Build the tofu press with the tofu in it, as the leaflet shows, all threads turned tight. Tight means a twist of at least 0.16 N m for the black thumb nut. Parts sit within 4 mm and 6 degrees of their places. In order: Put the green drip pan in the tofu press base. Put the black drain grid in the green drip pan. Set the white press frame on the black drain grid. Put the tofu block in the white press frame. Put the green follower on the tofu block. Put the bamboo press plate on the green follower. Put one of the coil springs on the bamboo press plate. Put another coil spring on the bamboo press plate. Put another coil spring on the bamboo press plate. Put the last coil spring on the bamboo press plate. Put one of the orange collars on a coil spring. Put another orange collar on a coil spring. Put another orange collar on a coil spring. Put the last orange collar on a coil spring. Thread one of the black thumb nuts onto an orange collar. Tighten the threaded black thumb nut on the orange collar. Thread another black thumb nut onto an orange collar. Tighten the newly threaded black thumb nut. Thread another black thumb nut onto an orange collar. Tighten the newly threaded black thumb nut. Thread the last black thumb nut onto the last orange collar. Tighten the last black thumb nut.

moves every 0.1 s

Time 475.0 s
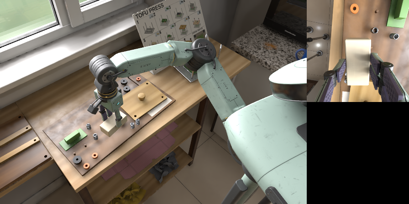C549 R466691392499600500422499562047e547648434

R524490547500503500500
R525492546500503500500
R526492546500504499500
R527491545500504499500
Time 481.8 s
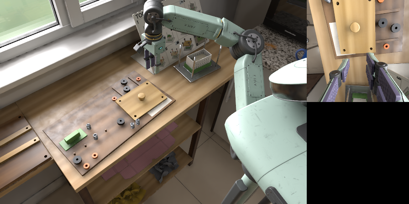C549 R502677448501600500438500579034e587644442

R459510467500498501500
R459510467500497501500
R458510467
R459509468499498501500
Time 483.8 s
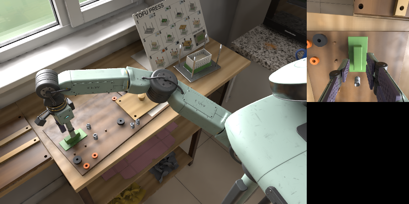C549 R425700385501600500428500570034e511658403

R500500500
hold
R500503500
R501510500
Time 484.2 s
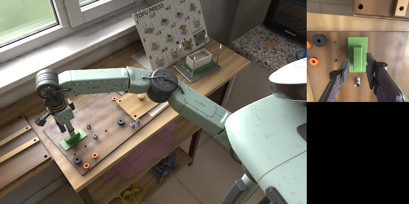C549 R425700385500600500428500570034e511658404

R501514500
R500514501
R500509500
hold
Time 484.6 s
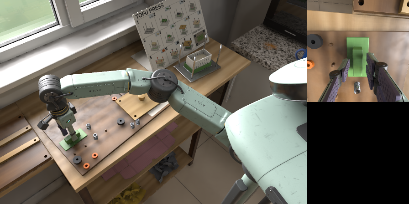C549 R425706385500600500428500570034e511661406

R500501500
R500500500500500500480
hold
R500500500
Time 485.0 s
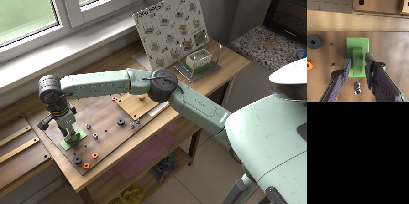C549 R425706385500600500428500570029e511661406

hold
hold
hold
hold
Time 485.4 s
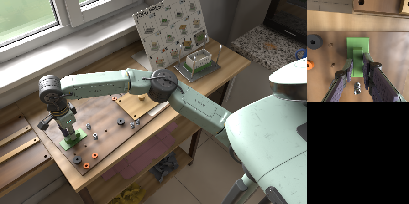C549 R425706385500600500428500570019e511661406

R500500500500500500493
R500500500500500500504
hold
hold
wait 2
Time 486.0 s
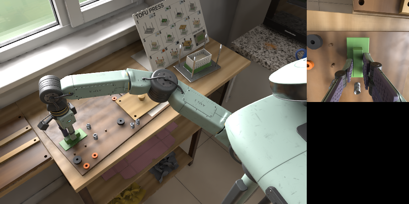C549 R425706385500600500428500570019e511661406

R501492501
R502482502
R507470505
R513462510
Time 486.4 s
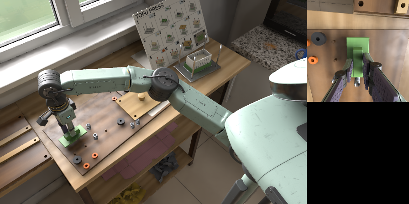C549 R426699386500600500428500570019e512657406

R523462518
R531467525
R537475529499501499500
R540481532499502499500
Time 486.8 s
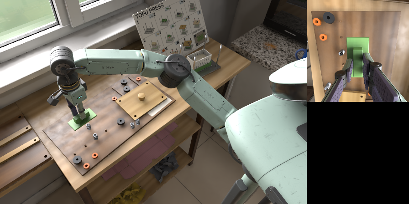C549 R437685395499600501429499570019e523649415

R541487533500502499500
R542491533500502499500
R543492534499502499500
R543492534499503499500
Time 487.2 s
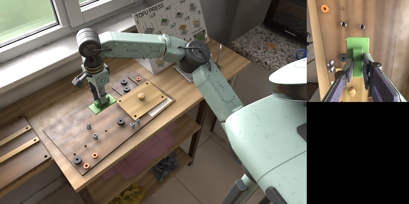C549 R457679411499600500431499572019e542646429

R542493533
R543493534500502499500
R543492535500502499500
R543492534500502499500
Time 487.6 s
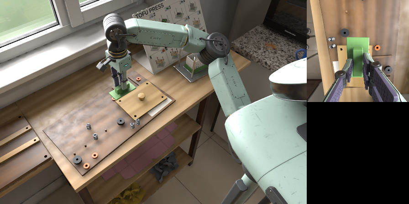C549 R476676426500600500434500575019e560645438

R543493534500502500500
R543493534500503500500
R543492534499503499500
R543492534499502499500
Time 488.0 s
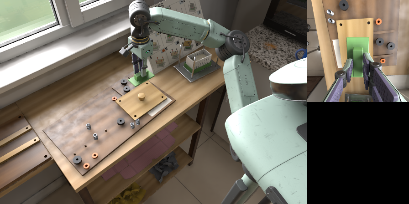C549 R492673439499600500436499577019e578645442

R543493534500502499500
R542493534501502499500
R542492534500502499500
R542492534500502500500
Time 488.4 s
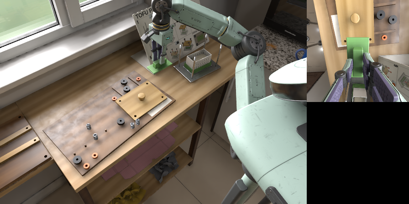C549 R513669457500600500439500579019e593647443

R542492534500502500500
R542492534500503499500e526498494
R542493533e525494491
R543494533501502499500e524493490
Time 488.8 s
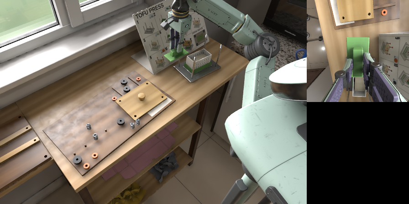C549 R531666472500600499441501581019e605646441

R542497533501503500500e522496491
R541501533e518499493
R541509533500502499500e518505496
R538517531
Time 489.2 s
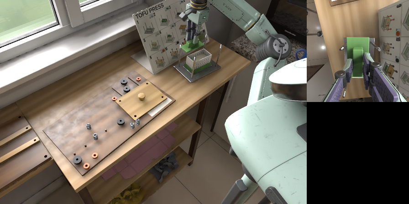C549 R549666486500600499444500583019e614646438

R531528525
R521535516501501500500
R511532509
R504524504
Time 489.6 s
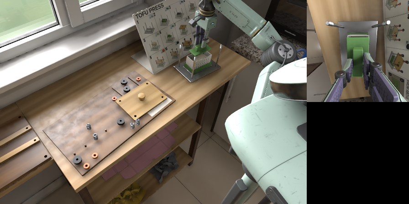C549 R560680495500600500445500584019e622654439

R501512500
hold
hold
R499500500
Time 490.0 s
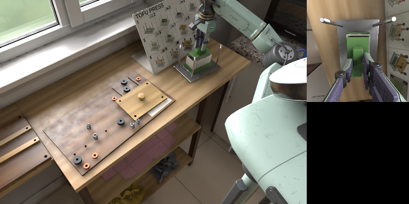C549 R560683495500600500445500584019e623655439

hold
hold
R500505500
R500512501
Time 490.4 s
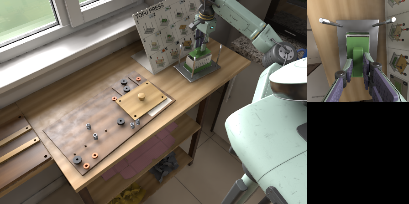C549 R560683495500600500445500584019e623656439

R500517501
R500519500
R500516500
R501511500e504500498
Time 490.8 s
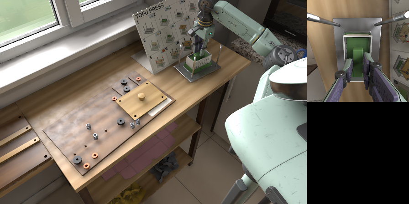C549 R560691495500600500445500584019e625660440

Re502496497
R500501499
hold
hold
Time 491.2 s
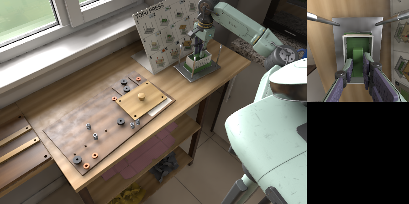C549 R560693495500600500445500584019e626659439

R500500500499500500510
R500500500499500500504
hold
hold
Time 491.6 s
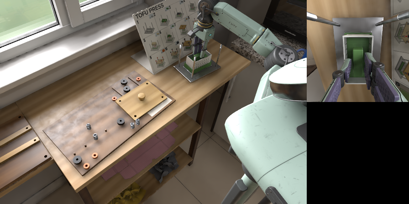C549 R560693495500600499445501584026e625659439

R500499500
R500492501
R499483500
R497471498
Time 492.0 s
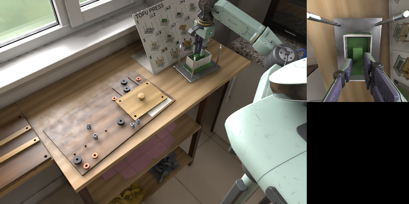C549 R560689495500600499445501584023e624657439

R494462495501500500520
R484462486
R474468477
R467481472
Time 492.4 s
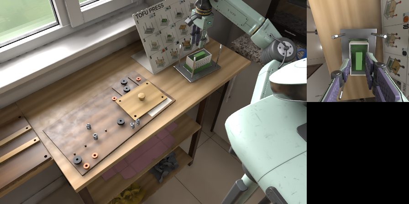C549 R553673489500600500445500584034e618649438

R462494468500501501500
R460503466500502501500
R461509466501502501500
R461513467501502502500
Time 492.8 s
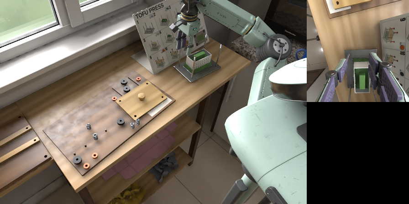C549 R536674474499600502447498585043e613646439

R461515467
R462516467500502502500
R462517467501502502500
R462517467501502501500e478504508
